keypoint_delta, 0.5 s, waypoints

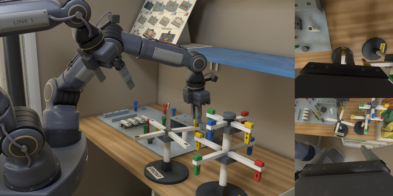R -86 192 839, 38 83 40, 72 0 -69, 110. L 193 400 1113, 9 99 7, 44 2 -90, 13. Base. Camera 597, 0 28 96, 100 -2 0

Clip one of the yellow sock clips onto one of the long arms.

R500500500 L498513500507501489495501512 B500500500
